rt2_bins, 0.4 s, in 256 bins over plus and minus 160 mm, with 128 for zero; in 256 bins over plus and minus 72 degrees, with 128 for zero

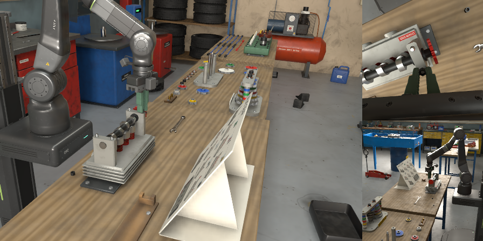R 432 11 981, 0 -1 -100, 29 96 -1, 12. Base. Camera 840 -980 1400, -24 89 -40, 96 28 5

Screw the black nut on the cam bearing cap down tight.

0 128 128 127 128 128 40 255 128 128 128
